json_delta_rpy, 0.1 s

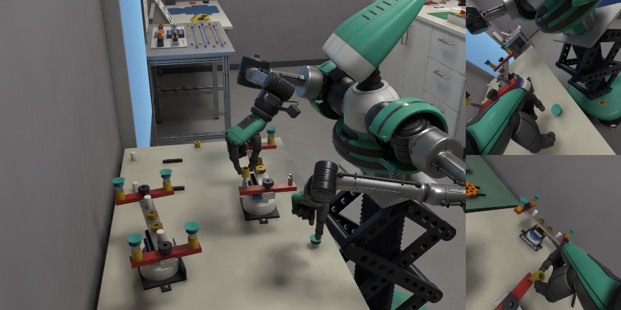R 482 137 208, 1 -1 -100, 98 18 1, 7, tips 15 29 124, 16 58 126, 7 45 63, -10 43 56, -22 41 51. L 343 272 87, 0 0 -100, 16 99 0, 29, tips 15 -16 124, 15 -77 125, 7 -43 74, -10 -40 66, -21 -39 59. Base. Camera 788 1196 786, -23 -87 -44, -96 27 -3

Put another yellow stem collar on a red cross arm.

{"right": {"position": {"x": 0.5, "y": -0.4, "z": -1.9}, "grip": 0.00}}
